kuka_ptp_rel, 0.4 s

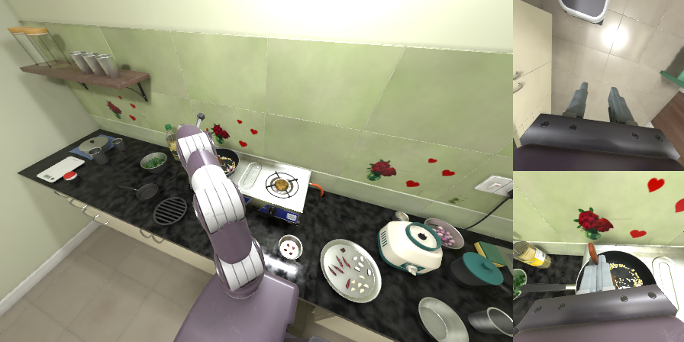R joints 40 29 39 49 -59 34 -102, 471 -680 341, 15 -76 -63, -97 -23 4, 4. L joints 6 12 31 112 0 21 0, 389 220 205, 7 1 -100, -11 99 0, 39. Torso joints 806. Base. Head -69 46. Camera -28 -76 863, 25 -65 -72, -93 -36 0

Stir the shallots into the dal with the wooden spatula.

R: PTP_REL {A1 1.02, A2 -1.49, A3 1.06, A4 1.15, A5 -0.75, A6 -1.12, A7 0.32}
R: GRIP(0.4)
L: PTP_REL {A1 -0.04, A2 0.08, A3 -0.02, A4 -0.09, A5 -0.04, A6 0.05, A7 0.08}
